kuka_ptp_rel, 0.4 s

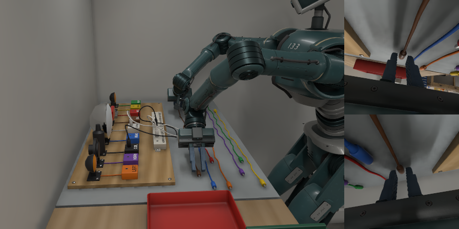R joints 93 42 -121 90 -119 94 -41, 500 -395 22, 6 -71 -70, 100 8 0, 18. L joints 102 24 -133 96 -97 95 -17, 444 285 22, -5 71 -70, -100 -6 0, 18. Torso joints 354. Base. Camera 514 1242 494, 1 -95 -30, -100 -1 0

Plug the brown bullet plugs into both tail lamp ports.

R: PTP_REL {A1 -1.14, A2 -0.49, A3 -0.28, A4 -1.05, A5 -0.49, A6 -1.04, A7 0.12}
L: PTP_REL {A1 -2.15, A2 0.32, A3 1.09, A4 -1.11, A5 -1.59, A6 0.39, A7 -0.13}
